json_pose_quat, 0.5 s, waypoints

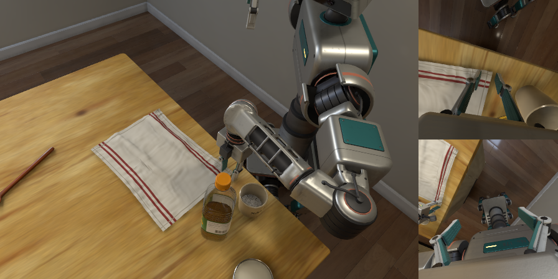R 340 38 358, 0 0 -100, 0 -100 0, 144. L 353 413 20, 1 -1 -100, -76 64 -1, 39. Camera 416 988 877, 1 -63 -78, -99 -9 6
{"right": {"position": [0.340, 0.038, 0.358], "rotation": [0.001, -1.000, 0.001, -0.001], "gripper": 0.144}, "left": {"position": [0.353, 0.413, 0.020], "rotation": [0.004, -0.422, 0.907, -0.005], "gripper": 0.039}}

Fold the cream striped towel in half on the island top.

{"right": {"position": [0.341, 0.039, 0.358]}, "left": {"position": [0.361, 0.406, 0.015], "rotation": [0.001, -0.422, 0.907, 0.002], "gripper": 0.004}}
